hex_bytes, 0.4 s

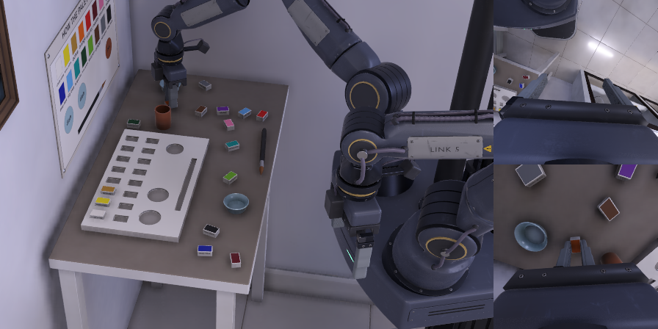R -156 1191 1746, 0 100 0, 41 0 -91, 18. L 197 939 971, 0 100 0, 20 0 -98, 110. Base. Camera 1209, 2 62 78, 100 -3 0

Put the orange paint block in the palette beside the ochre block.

78088F5ED7FA8068B9FFF800800800800800800000800800800
